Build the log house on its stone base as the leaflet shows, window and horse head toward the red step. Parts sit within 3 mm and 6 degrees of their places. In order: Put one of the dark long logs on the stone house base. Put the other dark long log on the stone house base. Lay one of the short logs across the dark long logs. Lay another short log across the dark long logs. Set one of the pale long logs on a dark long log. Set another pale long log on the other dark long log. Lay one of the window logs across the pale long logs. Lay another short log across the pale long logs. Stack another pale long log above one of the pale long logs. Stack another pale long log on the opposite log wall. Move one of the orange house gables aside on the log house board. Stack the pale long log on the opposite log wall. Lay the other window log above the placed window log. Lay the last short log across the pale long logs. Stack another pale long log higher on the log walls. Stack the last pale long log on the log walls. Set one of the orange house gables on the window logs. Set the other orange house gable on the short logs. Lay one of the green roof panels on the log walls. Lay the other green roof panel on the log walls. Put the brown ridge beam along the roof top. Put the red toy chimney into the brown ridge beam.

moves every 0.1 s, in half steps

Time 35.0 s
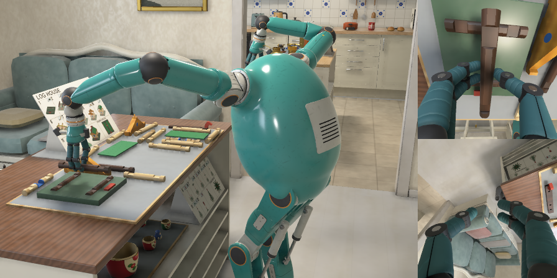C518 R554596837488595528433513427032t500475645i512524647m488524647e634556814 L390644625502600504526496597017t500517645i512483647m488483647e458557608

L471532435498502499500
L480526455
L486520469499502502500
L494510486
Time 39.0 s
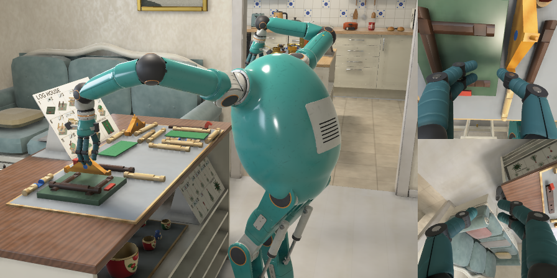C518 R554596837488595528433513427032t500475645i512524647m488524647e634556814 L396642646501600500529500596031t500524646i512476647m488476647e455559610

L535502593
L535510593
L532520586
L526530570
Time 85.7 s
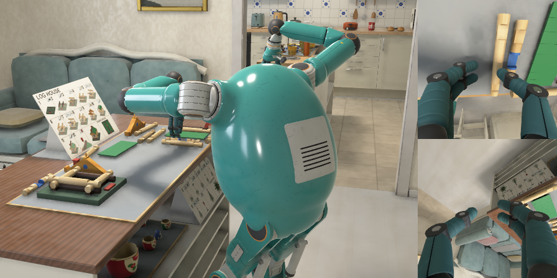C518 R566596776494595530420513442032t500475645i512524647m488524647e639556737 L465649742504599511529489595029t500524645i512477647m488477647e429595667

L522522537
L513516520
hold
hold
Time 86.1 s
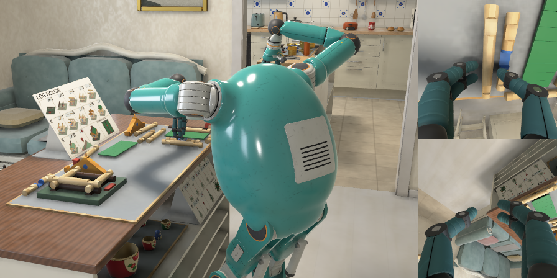C518 R566596776494595530420513442032t500475645i512524647m488524647e639556737 L468652746503599511529488595029t500524645i512477647m488477647e434597672

hold
L496514505503500499500t500498499i500502499m500502499
L494528508t500494499i500505499m500505499
L495536506502502501500t500498500i500502500m500502500
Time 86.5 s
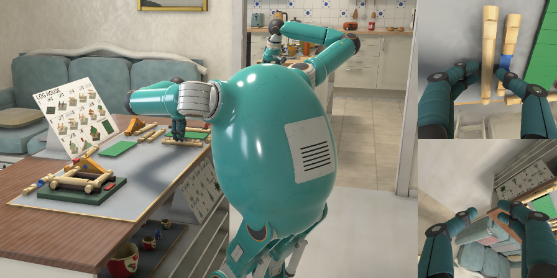C518 R566596776494595530420513442032t500475645i512524647m488524647e639556737 L467656747504599513529487595024t500521645i512480646m488480646e434598671

L499534506t500495499i500504499m500504499
L500526504t500502501i500499501m500499501
L501514503
L500506500
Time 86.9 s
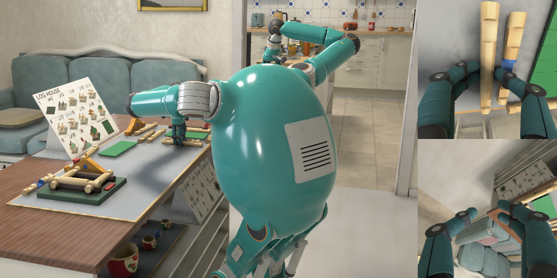C518 R566596776494595530420513442032t500475645i512524647m488524647e639556737 L467660747503599513530486595024t500521645i512480647m488480647e435601672

Li500499500
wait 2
Lt500495500i500506500m500506500
Li500505500
Lt500494500i500505500m500506500
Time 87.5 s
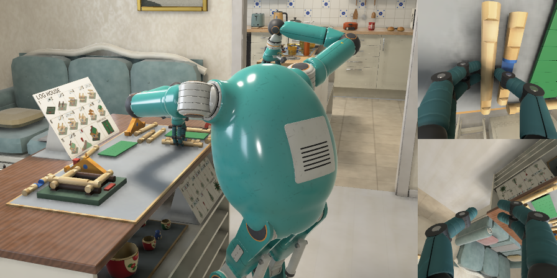C518 R566596776494595530420513442032t500475645i512524647m488524647e639556737 L467661747503599513530486595019t500519646i512483647m488483647e435601672

Lt500499499i500501499m500502499
Lt500495498i500504498m500504498
Lt500491496i500507497m500507497
Lt500488495i500509497m500509497
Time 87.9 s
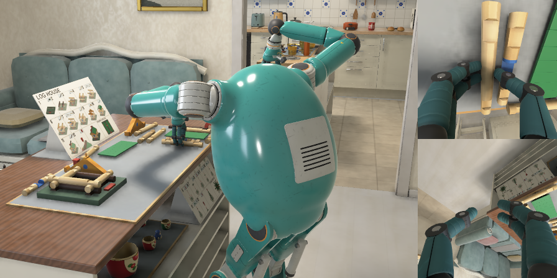C518 R566596776494595530420513442032t500475645i512524647m488524647e639556737 L467661747503599513529486595017t500518645i512484646m488484647e435601672

hold
L500494500t500489496
L500484500
L499468497
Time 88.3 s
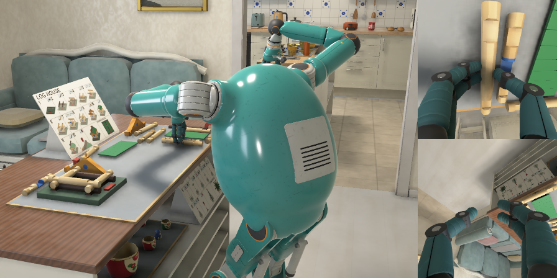C518 R566596776494595530420513442032t500475645i512524647m488524647e639556737 L467658747503599513530487595017t500518645i512484646m488484647e435600672

L495454493
L481446475
L463450447
L449458426
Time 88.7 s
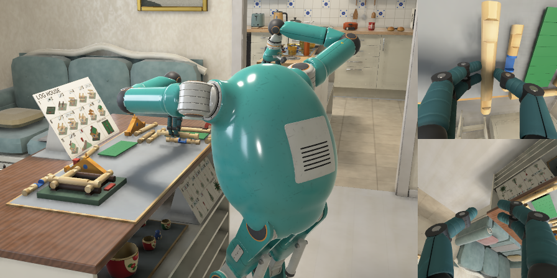C518 R566596776494595530420513442032t500475645i512524647m488524647e639556737 L461647739503599514529486595017t500518645i512484646m488484647e428595667

L444464418
L444470418
L442472417
L442474417
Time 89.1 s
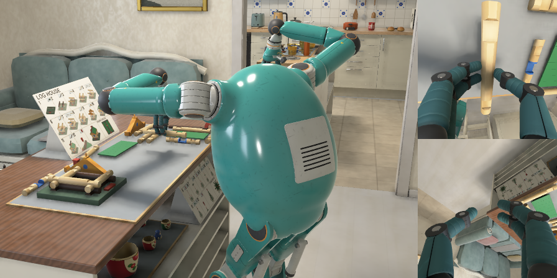C518 R566596776494595530420513442032t500475645i512524647m488524647e639556737 L449641721503599514529486595017t500518645i512484646m488484647e416592649

L441476416
L442478417
L442480417
L441480416
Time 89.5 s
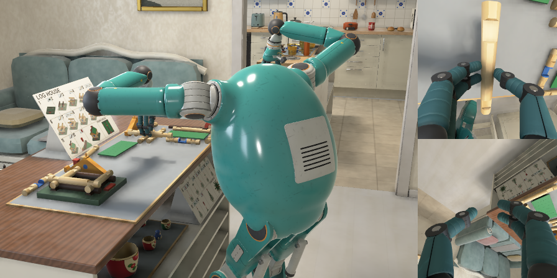C518 R566596776494595530420513442032t500475645i512524647m488524647e639556737 L437636703504599514529486595017t500518645i512484646m488484647e409587628

L441482416
L443484415
L442484414e504456395
L441486416e512452397
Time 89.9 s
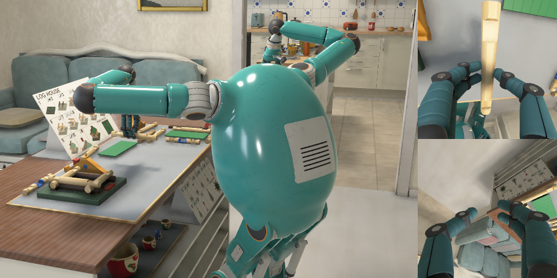C518 R566596776494595530420513442032t500475645i512524647m488524647e639556737 L424632684504599514529486595017t500518645i512484646m488484647e408580606

L440488413e521448401
L442494414
L441494416
L441498416
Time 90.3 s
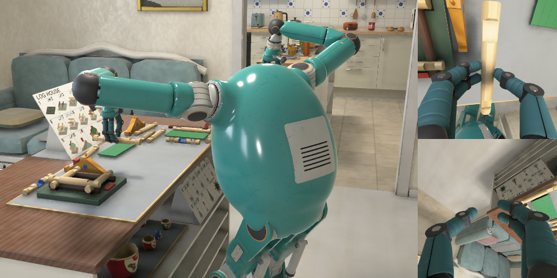C518 R566596776494595530420513442032t500475645i512524647m488524647e639556737 L411631666504599513529486595017t500518645i512484646m488484647e414568586

L440502413
L442508414
L441516416
L447528426
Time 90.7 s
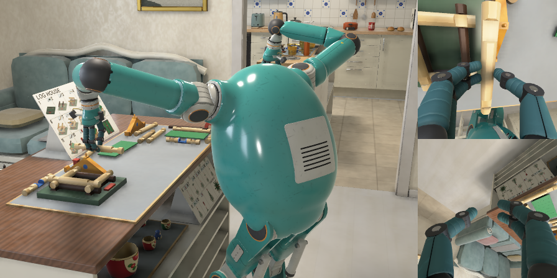C518 R566596776494595530420513442032t500475645i512524647m488524647e639556737 L398633647504599513529486595017t500518645i512484646m488484647e423556574

L458538440
L473540460
L485536480
L495526493
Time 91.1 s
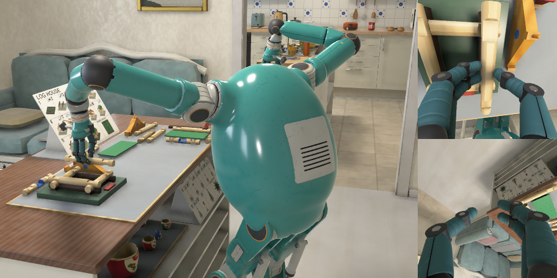C518 R566596776494595530420513442032t500475645i512524647m488524647e639556737 L393641639504599513529486595017t500518645i512484646m488484647e425554572

L498512499
hold
hold
L500512500
